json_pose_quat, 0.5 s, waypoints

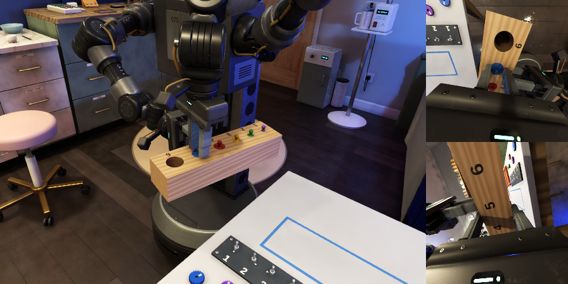R 454 360 111, 26 96 -4, -7 -3 -100, 61. L 487 386 154, -3 -6 -100, -24 -97 6, 26. Camera 876 751 482, -66 -56 -51, -66 75 3
{"right": {"position": [0.454, 0.360, 0.111], "rotation": [0.688, -0.713, 0.117, -0.071], "gripper": 0.061}, "left": {"position": [0.487, 0.386, 0.154], "rotation": [0.030, 0.992, -0.120, -0.011], "gripper": 0.026}}

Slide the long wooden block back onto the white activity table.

{"right": {"position": [0.454, 0.359, 0.113], "rotation": [0.693, -0.707, 0.120, -0.068], "gripper": 0.050}, "left": {"position": [0.461, 0.392, 0.183], "rotation": [0.029, 0.992, -0.120, -0.011], "gripper": 0.098}}
